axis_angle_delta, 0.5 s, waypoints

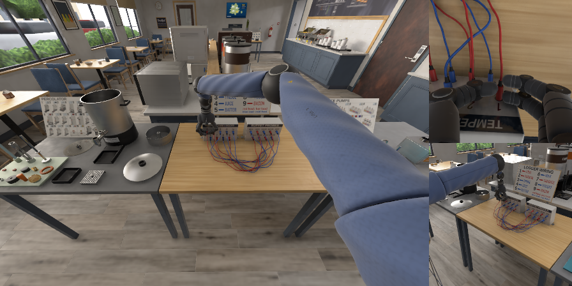R 985 53 88, 7 0 -100, -2 100 0, 7, tips 0 -16 158, 15 12 159, -15 14 160. Base. Camera 144 -2 710, 77 0 -64, 0 -100 0

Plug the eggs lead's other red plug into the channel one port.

position: -0.5 0.0 1.1; rotation: 0.49 0.13 0.86 0.1; gripper: 2.5; thumb: 0.0 -1.0 0.0; index: 0.0 0.9 0.1; middle: 0.0 0.7 0.0
base: 0.0 0.0 0.0
